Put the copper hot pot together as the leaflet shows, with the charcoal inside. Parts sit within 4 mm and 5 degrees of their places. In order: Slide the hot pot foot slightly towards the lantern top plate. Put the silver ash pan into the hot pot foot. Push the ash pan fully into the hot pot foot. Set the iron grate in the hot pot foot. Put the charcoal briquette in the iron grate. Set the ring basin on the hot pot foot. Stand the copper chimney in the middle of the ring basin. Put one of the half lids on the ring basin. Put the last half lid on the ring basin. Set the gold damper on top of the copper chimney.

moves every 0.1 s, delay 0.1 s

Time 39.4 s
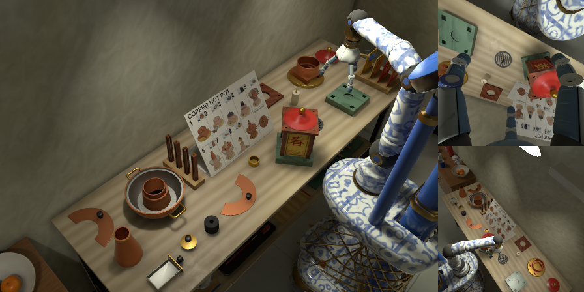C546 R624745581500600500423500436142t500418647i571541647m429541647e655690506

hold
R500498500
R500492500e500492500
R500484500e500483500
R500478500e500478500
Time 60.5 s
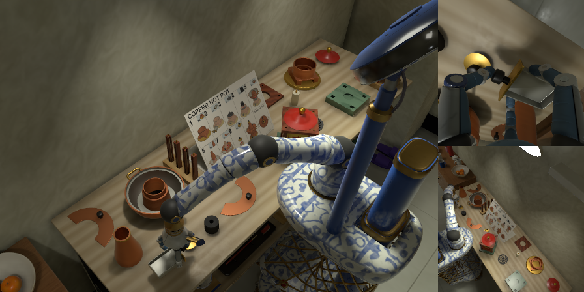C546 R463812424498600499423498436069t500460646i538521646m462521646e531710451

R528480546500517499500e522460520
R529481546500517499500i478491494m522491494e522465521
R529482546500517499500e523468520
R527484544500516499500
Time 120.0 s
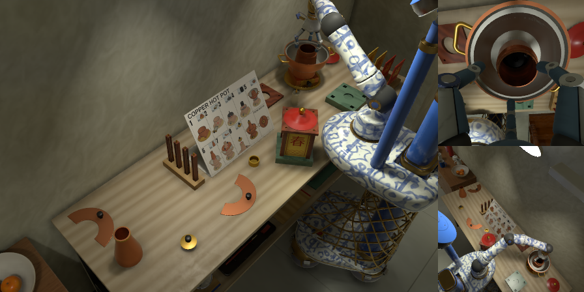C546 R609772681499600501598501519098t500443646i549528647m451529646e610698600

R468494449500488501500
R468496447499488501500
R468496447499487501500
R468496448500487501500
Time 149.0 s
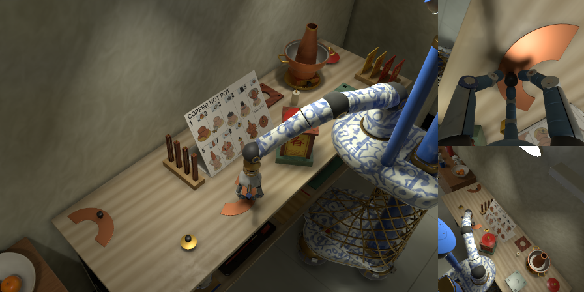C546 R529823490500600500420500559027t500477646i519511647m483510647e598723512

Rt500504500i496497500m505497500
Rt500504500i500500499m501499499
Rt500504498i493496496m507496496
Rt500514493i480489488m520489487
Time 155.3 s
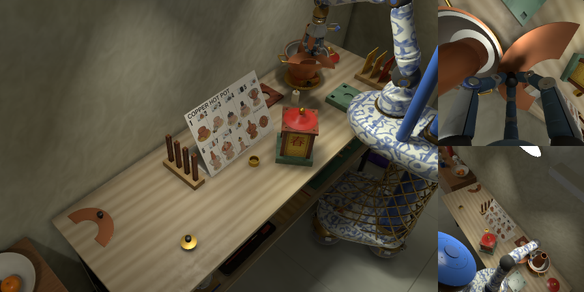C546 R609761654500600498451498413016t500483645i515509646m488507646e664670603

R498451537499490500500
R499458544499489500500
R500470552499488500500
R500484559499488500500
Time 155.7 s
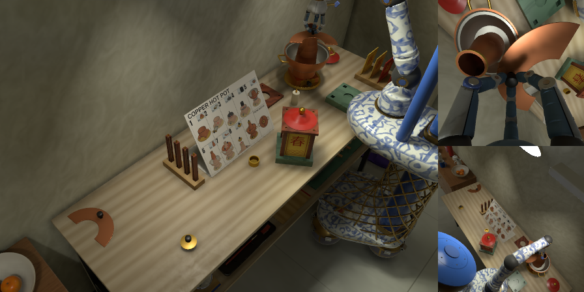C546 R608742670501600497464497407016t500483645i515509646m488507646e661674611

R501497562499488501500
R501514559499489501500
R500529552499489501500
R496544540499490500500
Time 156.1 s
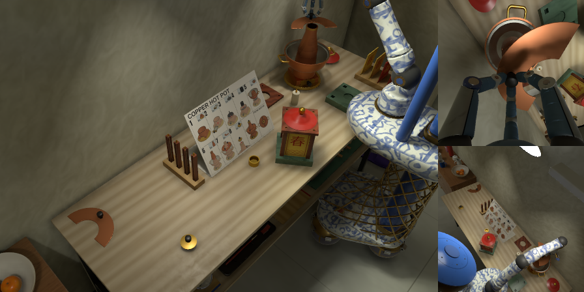C546 R609740695501600495481495402016t500483645i515509646m488507646e653688631

R493554528500491501500
R492557517500492501500
R494552510500493501500
R495542506
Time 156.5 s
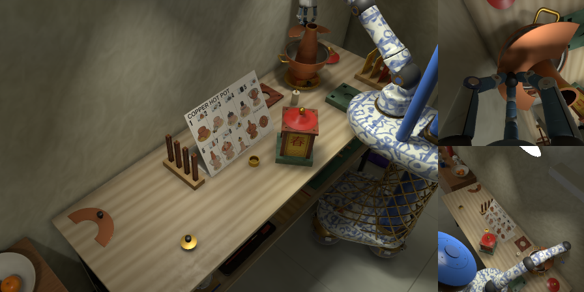C546 R607760708501600493495493400016t500483645i515509646m488507646e650703643

R497528502500498500500
R499513500
hold
hold
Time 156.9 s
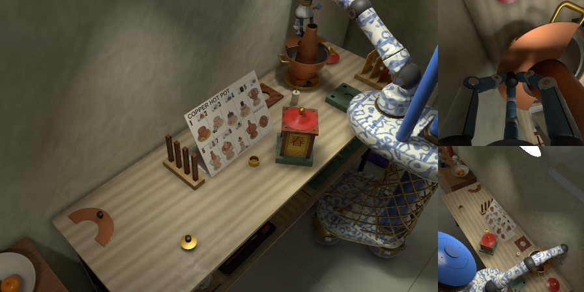C546 R606773709502600493499493400016t500483645i515509646m488507646e648707645

hold
R499503499501501500500
R499507498501502500500
R500509494499502500500e496497495
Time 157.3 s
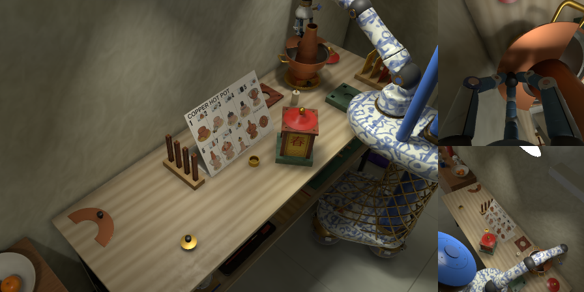C546 R606774709501600493498493400016t500483645i515509646m488507646e648706644

R502509491498500500500t501524486i466483474
R502508492498500499500
R501507495
R500506498
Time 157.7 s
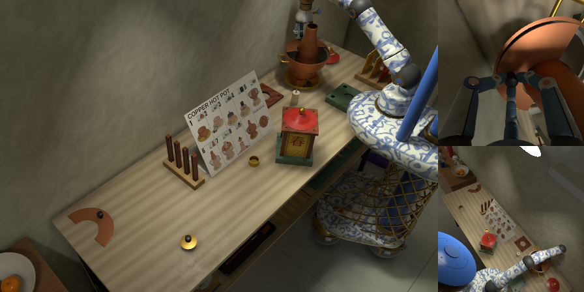C546 R606778706502600492497492400016t500484645i515509646m488507646e647705643

R500504500
R500503501
R500503502
R500503502501500501500
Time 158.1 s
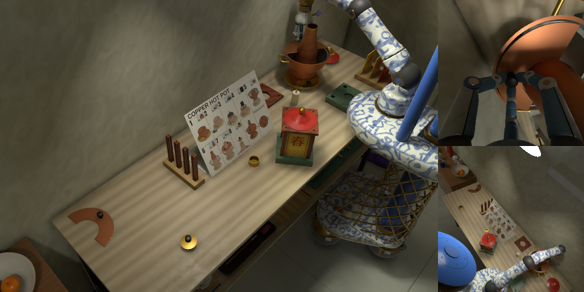C546 R606780706502600491497491400016t500484645i515509646m488508646e647705643

R500502501502500501500
R500501499503500501500
R501502498504500501500
R501502498
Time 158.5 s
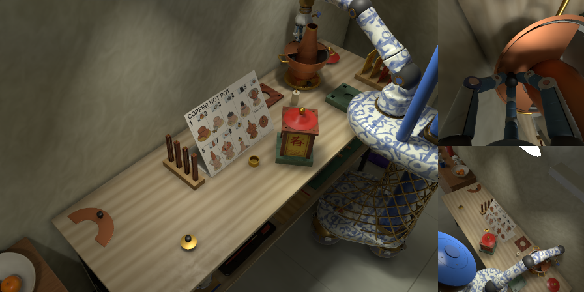C546 R606782706501600495497495400016t500484645i515509646m488508646e647704642

R501501498502500500500
hold
hold
hold
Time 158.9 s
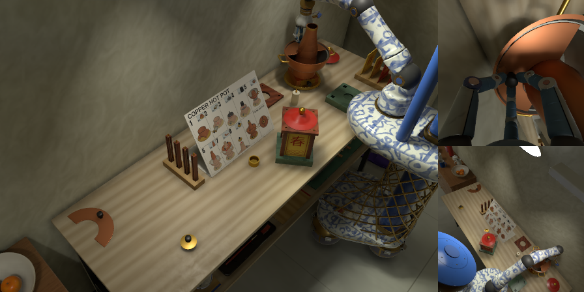C546 R606782706501600497497497400017t500483645i516510646m488508646e647701640

hold
Rt501518490i474486482m526487482
R500499500t500506497i490495495m510495495
Rt500499500i500500501m499500500
R500499500t500499500i501501500m499501500
R500498500t500499500i501501500m499501500
R500496500t500498499i501501499m499501499
R501487500t500494500i504502499m494503499
R502476501500501500500t500489501i509505500m488507500
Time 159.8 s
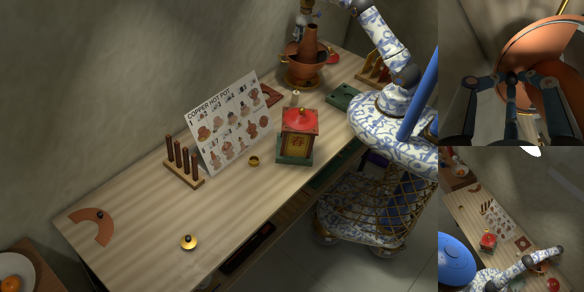C546 R606781706501600497497497400023t500480645i518511646m485509646e647701640

R505462502500502501500t500491501i508504500m489506500
R510449503499504501500
R516440504499507501500m497501500
R517439502498509500500
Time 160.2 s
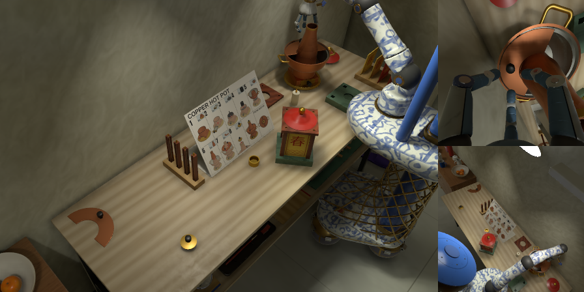C546 R609763707499600497493497400044t500470646i526515646m474515646e650697639

R510442491498510500500
R498448478498510501500
R479464465497511501500
R463483459497512501500
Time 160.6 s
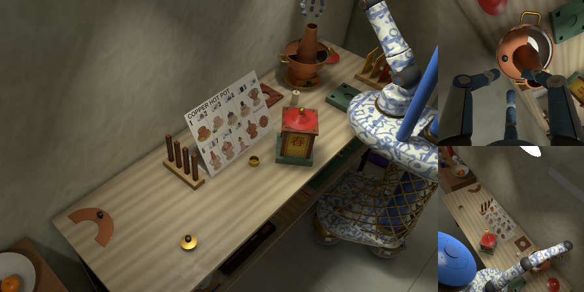C546 R611739702497600495478495403044t500470646i526515646m474515646e654692637

R455502457497512501500
R456514457497512501500e483494476
R462526457496513501500
R468534458497513501500
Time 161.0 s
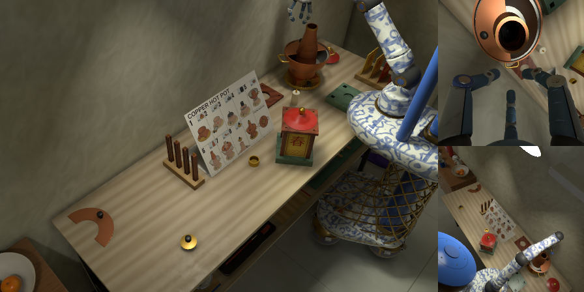C546 R592741683495600492461491408044t500470646i526515646m474515646e648689628

R474537458497512501500
R479535462497511501500
R485528471498508501500
R490518481498505501500
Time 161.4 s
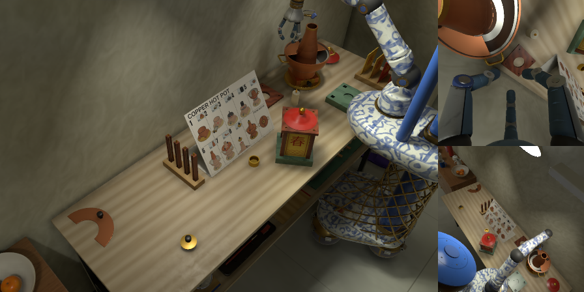C546 R582757667492599489446487417044t500470646i526515646m474515646e645686618

R495508491499503500500
R499503498500501500500
hold
hold
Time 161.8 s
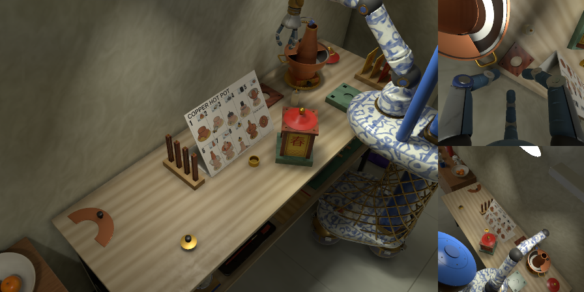C546 R580760663491599488443486419044t500470646i526515646m474515646e644685616

R500499500
B493504500
B483509499
B472515499
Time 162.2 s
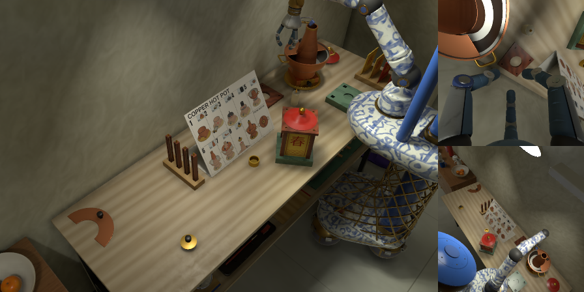C546 R580761662492599488443485419044t500470646i526515646m474515646e645685615

B465518499
B464519498
B468516498
B477512499
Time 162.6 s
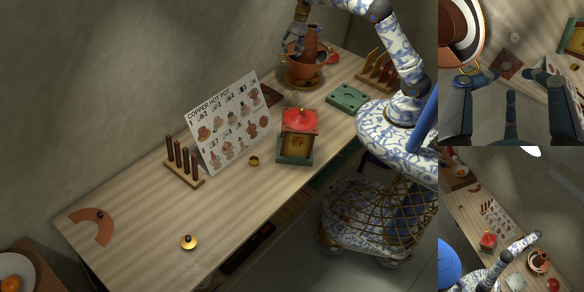C546 R586760646491599489443486419044t500470646i526515646m474515646e650685601

B489506500
B498503500
B501504500
B500508500
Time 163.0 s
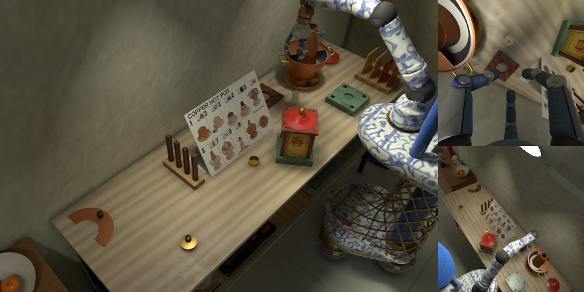C546 R587760642491599489443486419044t500470646i526515646m474515646e652685594

B500512500
B500515500
B500519500
B500522500
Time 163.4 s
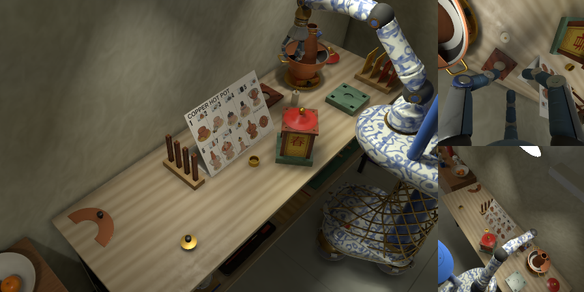C546 R583760638491599488443486419044t500470646i526515646m474515646e648685591

B500526500
B500529500
B500533500
B500536500
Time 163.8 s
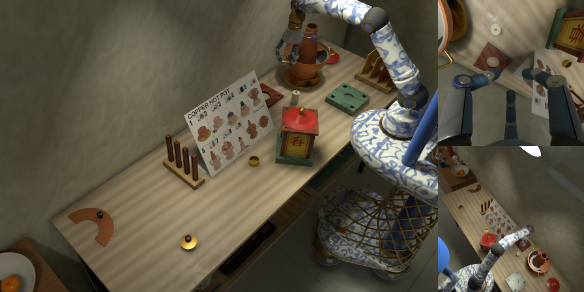C546 R575760630491599488443486419044t500470646i526515646m474515646e641685584

B500539500
B500541500
B500544500
B500547501
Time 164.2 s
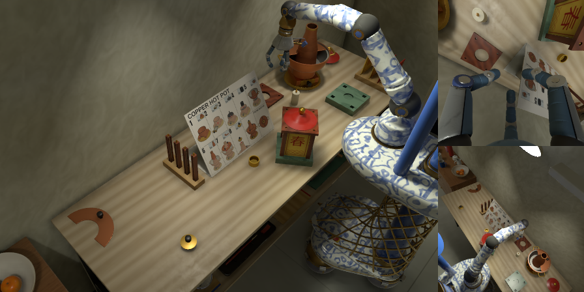C546 R563760618491599488443486419044t500470646i526515646m474515646e629685572

B500549501
B500550500
B500552500
B500554500
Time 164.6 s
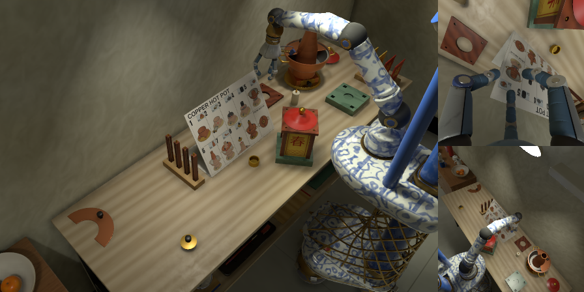C546 R548760603491599488443486419044t500470646i526515646m474515646e615685558

B500556500
B500557500
B500559500
B500559500
